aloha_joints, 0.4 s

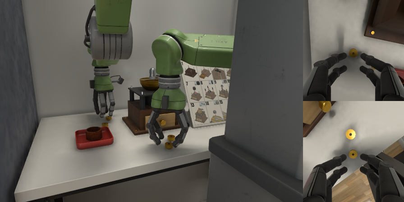R joints -57 -37 49 82 142 115 -30, 231 33 39, 0 0 -100, -65 -76 0, 32, tips 18 -24 146, 18 24 146, -18 24 146, -18 -24 146. L joints -5 23 3 66 143 114 157, 559 153 38, 0 0 -100, -99 -15 0, 33, tips 18 24 147, 18 -24 146, -18 -24 146, -18 24 146. Torso joints 834. Base. Camera -238 289 287, 89 -39 -25, -40 -92 0
[-0.092, 0.406, 0.056, 1.159, 2.489, 1.984, 2.733, 0.26, 0.018, 0.024, 0.147, 0.018, -0.024, 0.146, -0.018, -0.024, 0.146, -0.018, 0.024, 0.146, -0.994, -0.644, 0.847, 1.429, 2.478, 2.001, -0.525, 0.26, 0.018, -0.024, 0.146, 0.018, 0.024, 0.146, -0.018, 0.024, 0.146, -0.018, -0.024, 0.146, 0.834, 0.000, 0.000, 0.000]

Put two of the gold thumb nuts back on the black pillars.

[-0.092, 0.419, 0.036, 1.133, 2.513, 1.937, 2.757, 0.26, 0.018, 0.025, 0.146, 0.018, -0.025, 0.146, -0.018, -0.025, 0.146, -0.018, 0.025, 0.146, -0.995, -0.628, 0.820, 1.414, 2.497, 1.965, -0.507, 0.26, 0.018, -0.024, 0.146, 0.018, 0.025, 0.147, -0.018, 0.024, 0.146, -0.018, -0.025, 0.147, 0.834, 0.000, 0.000, 0.000]
